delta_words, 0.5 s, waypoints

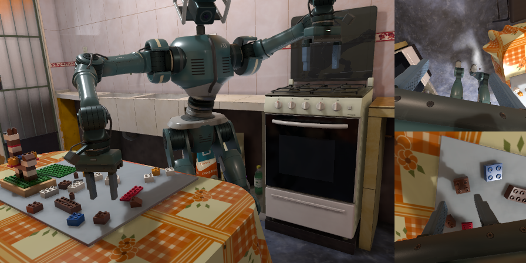R -272 329 723, -1 100 1, -98 -1 18, 50. L 402 37 972, 0 100 0, -93 0 -37, 110. Base. Camera 411, -1 23 97, 100 6 0

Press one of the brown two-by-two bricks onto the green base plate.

R left 12 down 28 near 12 tipaway 0 L right 0 tipaway 0 B500500500
